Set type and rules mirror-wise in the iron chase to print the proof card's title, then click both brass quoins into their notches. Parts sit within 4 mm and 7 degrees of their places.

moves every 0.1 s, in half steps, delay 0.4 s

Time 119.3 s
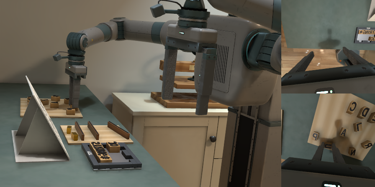C512 R441617693500600500455500589033e480537768 L530561490500600500453500588128e612516478

hold
R502482500
R502468500
R504452497
R507446491500498500500
R514454472500490500500
R524468448500482500500
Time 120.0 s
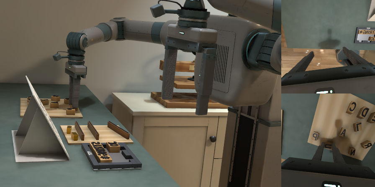C512 R441616693500600500455500589033e480537768 L530561490500600500453500588128e612516478

R537480413500470500500e447492447
R551486385500462500500e430492424
R561486357500452500500e414490398
R569488344500448500500e406494377
R574490333500444500500e404498359
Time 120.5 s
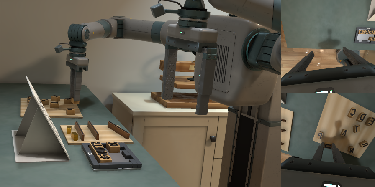C512 R443608689500600500450500587033e479536767 L530561490500600500453500588128e612516478

R575494331500444498500e410498344
R575494331498444498500e416500331
R575496331498444498500e428500321
R577496330498442500500e438500315
R577498328498442500500e450500305
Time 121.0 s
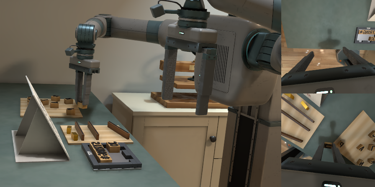C512 R454606661499600501425499566033e464534748 L530561490500600500453500588128e611516478

R575498329498442500500e464502303
R575500329498444498500e478504303
R575502331498444498500e493506305
R575504331498444500500e505506307
R575506331498442500500e521508307
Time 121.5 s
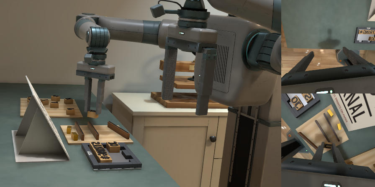C512 R468606628500600501406499533033e449534714 L530561490500600500453500588128e612516478

R574508333498444500500
R568510348498448500500
R557510370496456501500
R542512405496466501500
R529510435496478501500
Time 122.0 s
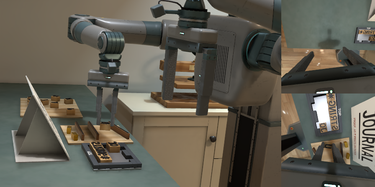C512 R483606595500600501400500496033e448534675 L530561490500600500453500588128e612516478

R517506465498488500500
hold
R503500495
hold
hold
